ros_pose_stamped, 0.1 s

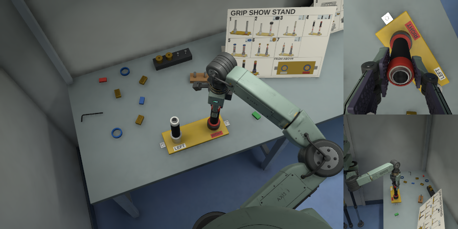R 647 -186 962, 0 -1 -100, -82 57 0, 31. Base. Camera 186 81 1893, 47 -10 -88, -32 -95 -6
pose: {position: {x: 0.6474, y: -0.1858, z: 0.9624}, orientation: {x: 0.465, y: -0.886, z: 0.003, w: 0.001}}
gripper: {position: 0.0310}
base: {forward: 0.0000, left: 0.0000, turn_left: 0.000}

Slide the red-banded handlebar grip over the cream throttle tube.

pose: {position: {x: 0.6474, y: -0.1858, z: 0.9627}, orientation: {x: 0.464, y: -0.886, z: 0.003, w: 0.001}}
gripper: {position: 0.0492}
base: {forward: 0.0002, left: 0.0000, turn_left: 0.000}
